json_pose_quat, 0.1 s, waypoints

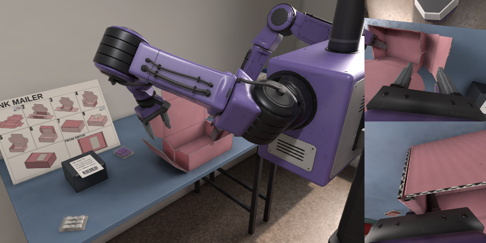R 532 -116 23, 47 0 -88, 1 100 1, 13. L 528 175 165, -1 -30 -96, 6 95 -30, 60. Base. Camera -206 669 650, 69 -56 -46, -64 -76 -3
{"right": {"position": [0.532, -0.116, 0.023], "rotation": [0.244, 0.005, 0.970, 0.001], "gripper": 0.013}, "left": {"position": [0.528, 0.175, 0.165], "rotation": [0.000, 0.028, 0.988, -0.149], "gripper": 0.060}, "base": [0.000, 0.000, 0.000]}

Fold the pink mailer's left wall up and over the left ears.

{"right": {"position": [0.535, -0.116, 0.017], "rotation": [0.260, 0.007, 0.966, 0.000], "gripper": 0.004}, "left": {"position": [0.522, 0.242, 0.146], "rotation": [-0.003, 0.008, 0.957, -0.289]}}
